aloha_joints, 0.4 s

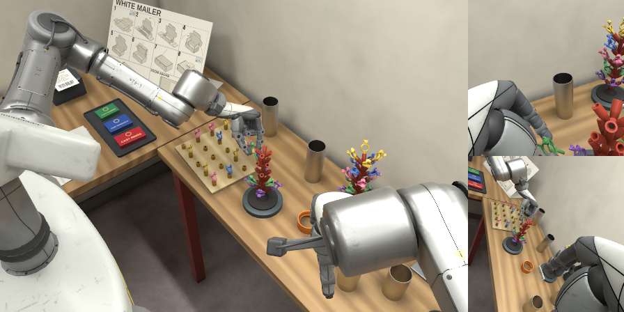R joints 80 96 -49 133 -71 64 -161, 387 -196 389, 0 0 -100, 71 70 0, 104, tips 9 -10 133, 25 112 135, 7 113 135, -11 113 131. L joints 73 78 -97 120 42 -25 93, 625 230 146, -6 -44 -90, -100 8 2, 8, tips 16 -33 134, 17 -66 136, 7 -48 70, -11 -46 62. Torso joints 720. Base. Camera 69 -405 960, 43 56 -71, 77 -64 -3
[1.282, 1.360, -1.692, 2.087, 0.740, -0.435, 1.623, 0.08, 0.016, -0.033, 0.134, 0.017, -0.066, 0.136, 0.007, -0.048, 0.070, -0.011, -0.046, 0.062, 1.405, 1.670, -0.852, 2.326, -1.236, 1.112, -2.816, 1.00, 0.009, -0.010, 0.133, 0.025, 0.112, 0.135, 0.007, 0.113, 0.135, -0.011, 0.113, 0.131, 0.720, 0.000, 0.000, 0.000]

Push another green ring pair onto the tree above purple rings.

[1.096, 1.349, -1.560, 2.112, 0.521, -0.390, 1.729, 0.00, 0.015, -0.041, 0.132, 0.018, -0.058, 0.134, 0.007, -0.048, 0.070, -0.011, -0.045, 0.062, 1.405, 1.668, -0.853, 2.326, -1.238, 1.113, -2.816, 1.00, 0.009, -0.010, 0.133, 0.025, 0.112, 0.135, 0.007, 0.113, 0.135, -0.011, 0.113, 0.131, 0.720, 0.000, 0.000, 0.000]
